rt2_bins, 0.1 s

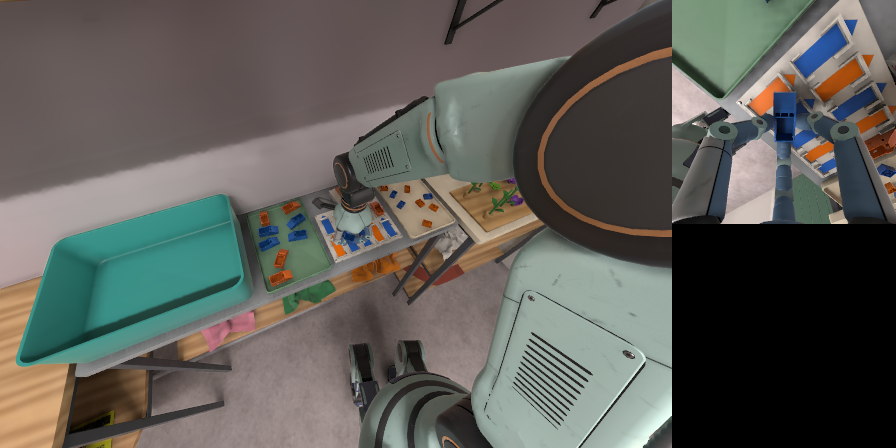R 370 149 51, 1 1 -100, 62 -78 0, 26, tips 0 -20 147, 19 11 146, -18 10 146. Camera 50 206 592, 56 -3 -83, -6 -100 0

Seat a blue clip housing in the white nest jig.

0 132 111 128 128 128 101 236 128 128 128 128 128 128 128 128 128
